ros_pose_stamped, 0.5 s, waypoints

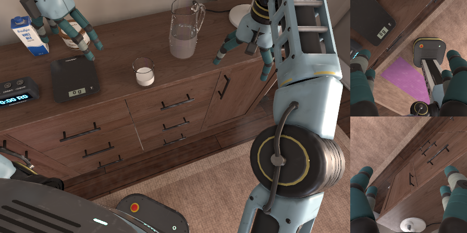R 561 -102 1083, 0 0 -100, 0 100 0, 110, tips 19 -63 132, 19 63 132, -19 63 132, -19 -63 132. L 406 294 1124, 0 0 -100, 0 -100 0, 112, tips 19 66 131, 19 -66 131, -19 -66 131, -19 66 131. Camera 156 -80 1459, 44 17 -88, 41 -91 3
right_pose: {position: {x: 0.5610, y: -0.1018, z: 1.0834}, orientation: {x: -0.001, y: -1.000, z: -0.002, w: 0.000}}
right_gripper: {position: 0.1096}
right_thumb: {thumb_x: 0.0186, thumb_y: -0.0627, thumb_z: 0.1316}
right_index: {index_x: 0.0186, index_y: 0.0632, index_z: 0.1316}
right_middle: {middle_x: -0.0186, middle_y: 0.0632, middle_z: 0.1316}
right_ring: {ring_x: -0.0186, ring_y: -0.0632, ring_z: 0.1316}
left_pose: {position: {x: 0.4059, y: 0.2945, z: 1.1240}, orientation: {x: 1.000, y: -0.001, z: -0.001, w: 0.001}}
left_gripper: {position: 0.1117}
left_thumb: {thumb_x: 0.0186, thumb_y: 0.0661, thumb_z: 0.1310}
left_index: {index_x: 0.0186, index_y: -0.0661, index_z: 0.1310}
left_middle: {middle_x: -0.0186, middle_y: -0.0661, middle_z: 0.1310}
left_ring: {ring_x: -0.0186, ring_y: 0.0661, ring_z: 0.1310}

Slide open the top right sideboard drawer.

right_pose: {position: {x: 0.5522, y: -0.0632, z: 0.9860}, orientation: {x: -0.085, y: -0.981, z: -0.167, w: -0.046}}
right_gripper: {position: 0.0638}
right_thumb: {thumb_x: 0.0186, thumb_y: -0.0378, thumb_z: 0.1199}
right_index: {index_x: 0.0186, index_y: 0.0398, index_z: 0.1231}
right_middle: {middle_x: -0.0186, middle_y: 0.0398, middle_z: 0.1231}
right_ring: {ring_x: -0.0186, ring_y: -0.0399, ring_z: 0.1231}
left_pose: {position: {x: 0.4059, y: 0.2942, z: 1.1238}, orientation: {x: 1.000, y: 0.000, z: -0.001, w: 0.001}}
